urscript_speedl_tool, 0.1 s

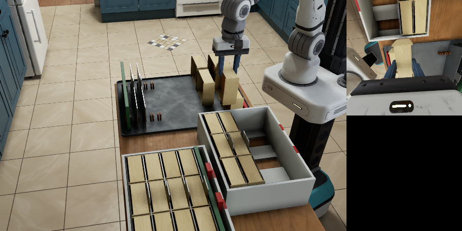R 184 636 1059, -1 100 0, -99 -1 -17, 39. Base. Camera 876, 0 62 79, 100 0 0

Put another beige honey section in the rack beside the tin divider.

speedl(in_tool([0.212, -0.089, -0.002, 0.00, 0.00, 0.00]), a=5)
rq_move(178)
set_base([0.000, 0.000, 0.00])
